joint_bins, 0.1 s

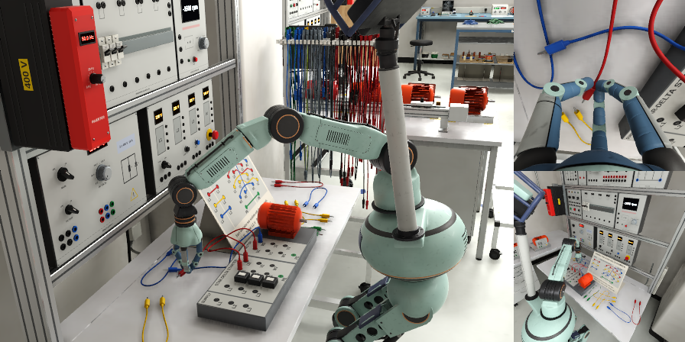R joints -36 55 61 -7 56 -125, 499 385 51, 0 0 -100, -96 27 0, 4, tips 0 -19 146, 5 -1 146, -6 3 147. Torso joints 219. Base. Camera -183 1585 881, 33 -87 -36, -94 -34 -3

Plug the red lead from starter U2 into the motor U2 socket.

128 128 128 128 128 128 5 128 129 127 127 127 127 129 128 127 128 128 128 128
